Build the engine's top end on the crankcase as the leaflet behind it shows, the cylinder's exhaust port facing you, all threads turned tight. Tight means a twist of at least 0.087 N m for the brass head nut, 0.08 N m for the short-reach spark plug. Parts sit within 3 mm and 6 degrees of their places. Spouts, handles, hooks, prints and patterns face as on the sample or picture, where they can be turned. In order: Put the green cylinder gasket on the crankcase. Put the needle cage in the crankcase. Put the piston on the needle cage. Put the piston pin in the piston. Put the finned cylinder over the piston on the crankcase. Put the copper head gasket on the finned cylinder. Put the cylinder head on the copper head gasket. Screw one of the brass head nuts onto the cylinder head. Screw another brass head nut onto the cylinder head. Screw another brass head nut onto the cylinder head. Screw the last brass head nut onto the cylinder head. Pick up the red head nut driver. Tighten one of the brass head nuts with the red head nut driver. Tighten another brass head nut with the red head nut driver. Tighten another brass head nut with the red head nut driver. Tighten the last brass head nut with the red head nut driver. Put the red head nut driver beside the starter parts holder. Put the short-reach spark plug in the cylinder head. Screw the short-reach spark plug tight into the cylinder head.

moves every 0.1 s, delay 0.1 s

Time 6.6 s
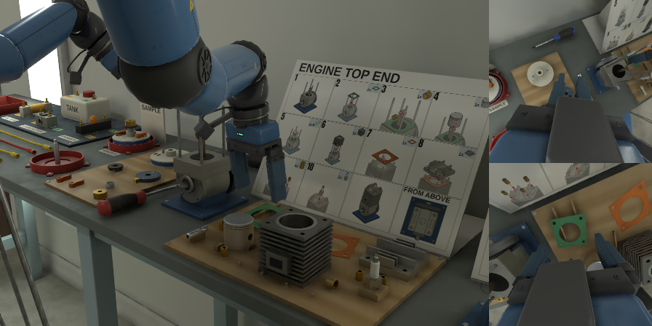C519 R504592479513599504562494421091e476522401 L449559539565574515523500403024e389529454

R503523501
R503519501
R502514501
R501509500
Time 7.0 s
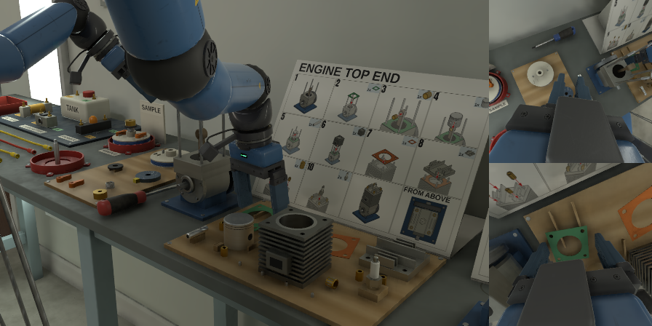C519 R506601480512599504562496421091e477520403 L449559539565574515523500403024e389529454

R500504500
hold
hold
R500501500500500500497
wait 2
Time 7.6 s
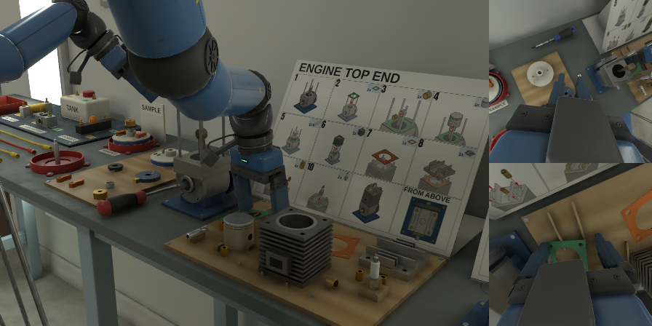C519 R506603480512599505562496421091e477520404 L449559539565574515523500403024e389529454

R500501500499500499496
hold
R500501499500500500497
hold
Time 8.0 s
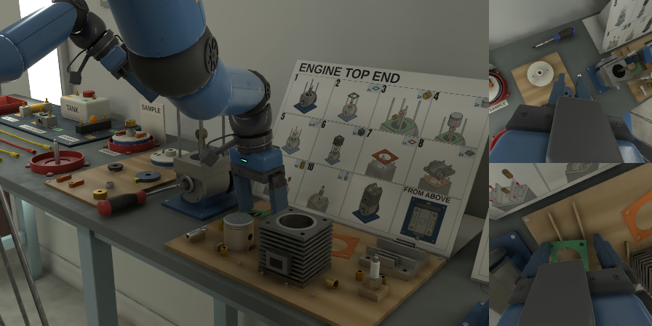C519 R506603480512599504562496422087e477520405 L449559539565574515523500403024e389529454

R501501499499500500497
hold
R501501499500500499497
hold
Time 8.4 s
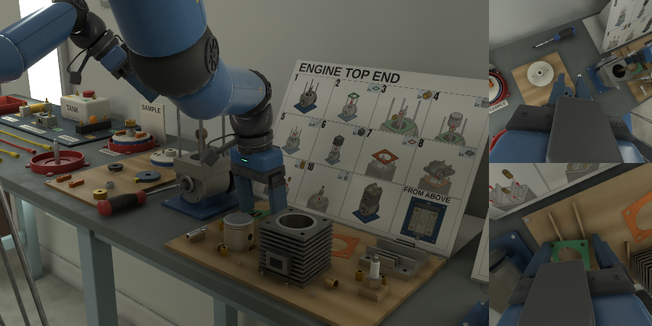C519 R506603480512599505562496422078e478520405 L449559539565574515523500403024e389529454

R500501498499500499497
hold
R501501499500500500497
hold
